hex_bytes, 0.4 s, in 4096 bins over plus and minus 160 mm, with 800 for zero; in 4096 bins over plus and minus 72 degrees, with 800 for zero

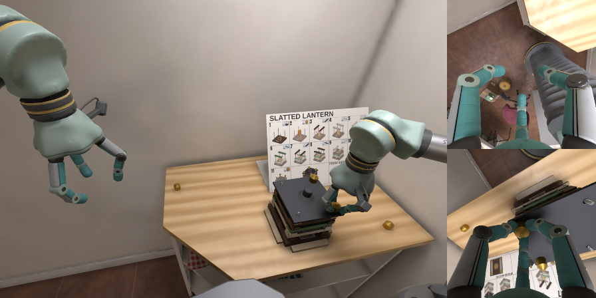R 312 455 333, 0 100 0, -70 0 71, 18, tips 0 -17 146, 16 7 146, -12 12 146. L -257 289 271, 0 100 0, 93 0 36, 63, tips 0 40 147, 35 -20 147, -35 -20 147. Base. Camera 604, 0 61 79, 100 0 0

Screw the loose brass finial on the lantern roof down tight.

80E7F08168058067FDF9B80D80280B7F281B8007EA7DF8018008008008008008008D5800800800800800800800800800800800800
